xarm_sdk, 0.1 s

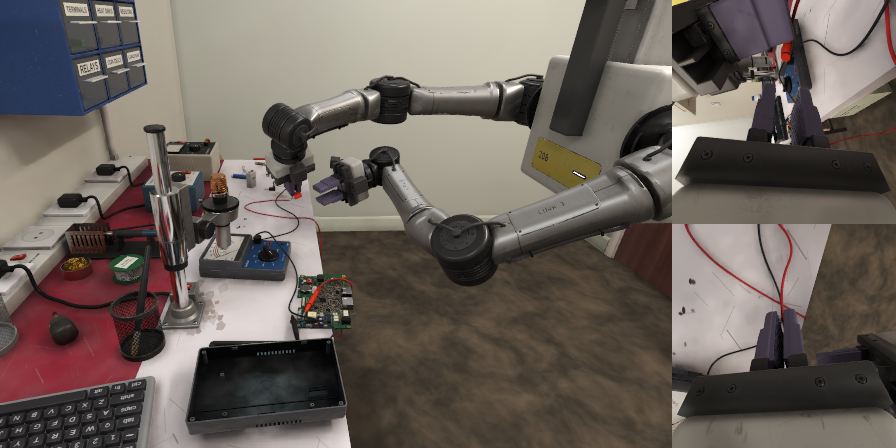R 655 -118 94, -7 -44 -89, -89 -38 26, 5. L 588 -77 92, 89 39 -25, -27 -1 -96, 20. Base. Camera 671 746 438, -13 -88 -45, -99 12 5
right.set_servo_cartesian([654.9, -117.7, 94.2, 163.9, -21.6, -60.5])
right.set_gripper_position(44)
left.set_servo_cartesian([588.0, -76.7, 92.0, -104.5, 5.5, -67.7])
left.set_gripper_position(181)
base.move(0.0, 0.0, 0.0)

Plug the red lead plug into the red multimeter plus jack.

right.set_servo_cartesian([654.7, -114.3, 92.7, 163.9, -21.6, -60.5])
right.set_gripper_position(3)
left.set_servo_cartesian([588.4, -78.9, 91.3, -104.5, 5.4, -67.7])
base.move(0.0, -0.1, 0.0)
